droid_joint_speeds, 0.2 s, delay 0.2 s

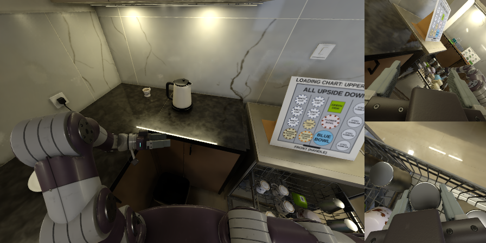R joints 99 87 0 46 -134 -23 112, 24 -843 645, 20 -53 -82, -94 -35 -1, 56. L joints 21 3 26 121 -102 -85 62, 373 75 1027, 23 -96 -19, -79 -29 53, 94. Torso joints 585. Base. Head 0 43. Camera 23 -2 1466, 73 0 -68, 0 -100 0

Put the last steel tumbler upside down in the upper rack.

[0.02, 0.06, -0.02, -0.05, -0.01, -0.02, 0.00, 0.51, 0.00, 0.00, 0.00, 0.00, 0.00, 0.00, 0.00, 0.00, 0.000, 0.000, 0.000, 0.00, 0.00, 0.00]
